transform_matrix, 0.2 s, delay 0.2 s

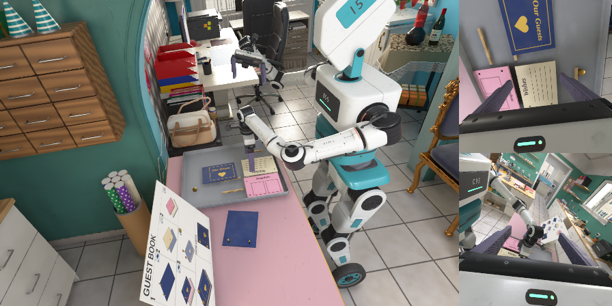R 409 -221 420, 15 94 -30, 93 -4 36, 128. L 462 -82 68, 0 0 -100, -5 -100 0, 128. Base. Camera 622 916 917, -5 -78 -62, -98 15 -11
right matrix: -0.326 0.933 0.152 0.409 0.334 -0.036 0.942 -0.221 0.884 0.357 -0.300 0.420; gripper: 0.128
left matrix: 0.999 -0.054 0.000 0.462 -0.054 -0.999 -0.001 -0.082 0.001 0.001 -1.000 0.068; gripper: 0.128
base: 0.000 0.000 0.000

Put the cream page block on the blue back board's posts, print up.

left matrix: 0.998 -0.062 0.001 0.448 -0.062 -0.998 -0.001 -0.084 0.001 0.001 -1.000 0.029
